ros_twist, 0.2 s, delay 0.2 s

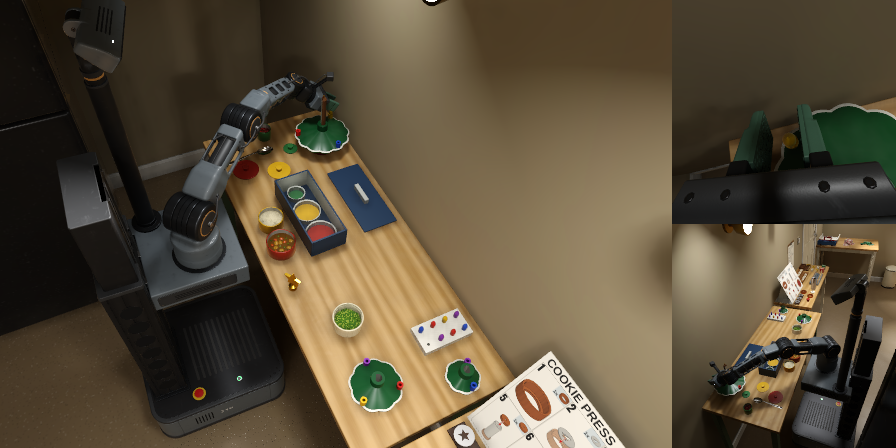R 669 413 130, 82 -7 -57, -8 -100 0, 28. Base. Camera -2 -966 1397, 29 54 -79, 91 -40 6

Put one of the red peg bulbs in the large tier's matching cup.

twist: {linear: {x: -0.008, y: -0.028, z: 0.197}, angular: {x: -0.06, y: 0.03, z: 0.00}}
gripper: {position: 0.028}
cmd_vel: {linear: {x: 0.000, y: 0.000}, angular: {z: 0.00}}
